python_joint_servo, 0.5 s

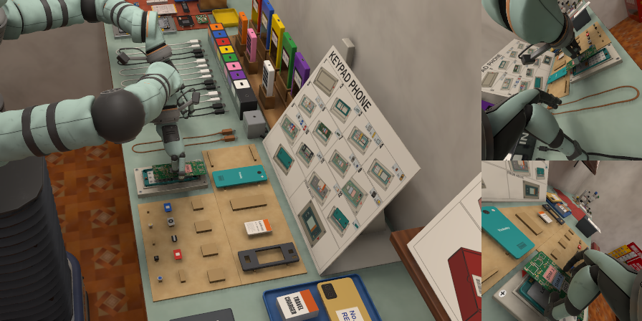R joints 119 47 -103 101 -132 127 -58, 525 -165 39, 5 -1 -100, -3 -100 1, 27, tips 13 12 91, 13 66 91, 6 38 53. L joints 84 51 -52 108 96 -79 40, 546 36 72, 0 0 -100, -57 82 0, 81, tips 13 10 103, 18 -89 104, 3 -90 105. Torso joints 126. Base. Camera 396 -1106 922, 21 71 -67, 97 -25 4
right.servo_j([2.074, 0.813, -1.790, 1.769, -2.312, 2.222, -1.006])
right.gripper.move(0.027)
right.move_thumb(0.013, 0.012, 0.091)
right.move_index(0.013, 0.066, 0.091)
right.move_middle(0.006, 0.038, 0.053)
left.servo_j([1.465, 0.887, -0.915, 1.878, 1.671, -1.387, 0.698])
left.gripper.move(0.081)
left.move_thumb(0.013, 0.010, 0.103)
left.move_index(0.018, -0.089, 0.104)
left.move_middle(0.003, -0.090, 0.105)
torso.move(0.126)
base.move(0.000, 0.000, 0.000)

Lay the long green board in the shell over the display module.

right.servo_j([2.047, 0.785, -1.763, 1.812, -2.314, 2.245, -0.944])
right.gripper.move(0.012)
right.move_thumb(0.013, 0.018, 0.090)
right.move_index(0.014, 0.061, 0.090)
left.servo_j([1.467, 0.889, -0.914, 1.880, 1.673, -1.388, 0.700])
